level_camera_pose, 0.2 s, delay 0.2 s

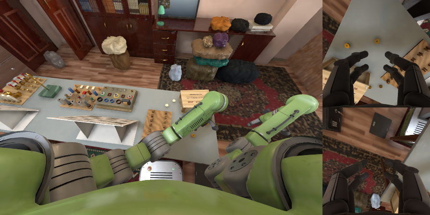R 573 623 241, 0 100 0, -97 0 -24, 38, tips 18 -27 146, 18 27 147, -18 27 147, -18 -27 146. L 222 621 256, 0 100 0, -88 0 -48, 38, tips 18 27 147, 18 -27 147, -18 -27 147, -18 27 147. Base. Camera 781, 0 85 52, 100 0 0
R643656310500600500403500476038t500500500i500500500m500500500r500500500 L555655314500600500412500452038t500500500i500500500m500500500r500500500 B500500500

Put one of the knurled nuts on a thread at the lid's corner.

R643661310500600500403500476038 L555661314500600500412500452038
